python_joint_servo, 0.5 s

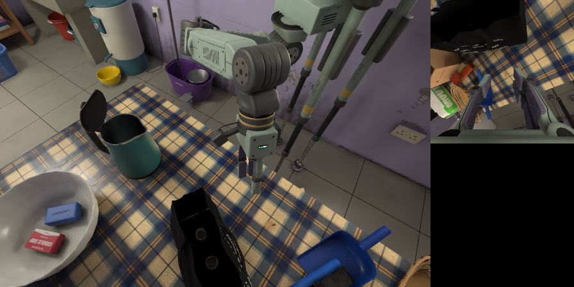R joints 6 107 -70 92 -78 90 104, 616 411 243, 10 32 -94, -22 -92 -33, 44. Torso joints 596. Camera 777 558 675, -24 -51 -82, -90 43 0
arm.servo_j([0.112, 1.862, -1.218, 1.611, -1.361, 1.574, 1.823])
arm.gripper.move(0.044)
torso.move(0.596)

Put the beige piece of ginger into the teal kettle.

arm.servo_j([-0.137, 1.827, -1.425, 1.507, -1.384, 1.578, 1.993])
